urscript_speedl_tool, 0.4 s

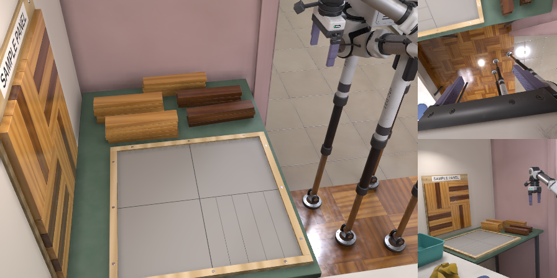R 326 666 1129, 0 100 0, -20 0 98, 110. Base. Camera 977, 0 67 75, 100 0 0

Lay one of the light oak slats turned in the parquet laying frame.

speedl(in_tool([0.000, 0.000, 0.000, 0.00, 0.00, 0.00]), a=5)
rq_move(0)
set_base([0.138, 0.169, 0.065])
